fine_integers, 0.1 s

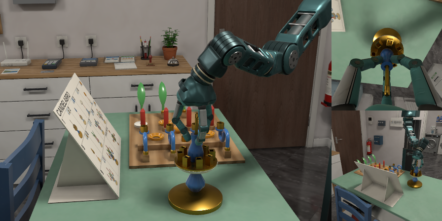R 566 340 186, 1 1 -100, -94 33 0, 23, tips 0 -19 152, 17 10 152, -18 10 152. Base. Camera 718 1241 571, -8 -94 -32, -100 9 -1
56592,33959,18598,-18042,25559,134,2320,0,-1925,15158,1711,988,15177,-1792,1035,15208,0,0,0

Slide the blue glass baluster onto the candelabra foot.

56620,34001,18599,-18044,25559,133,4077,0,-3125,15158,2811,1588,15177,-2892,1635,15208,19,0,-4
